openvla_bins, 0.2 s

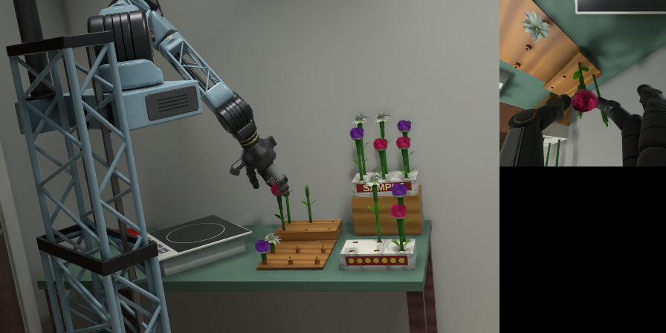R 87 63 1960, 47 76 45, -45 -24 86, 40, tips 0 -33 176, 30 102 173, 0 30 178, -30 103 172. Camera 666, -13 -97 -21

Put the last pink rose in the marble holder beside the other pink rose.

127 102 117 128 128 128 42 128 128 128 128 127 128 128 128 128 128 128 128
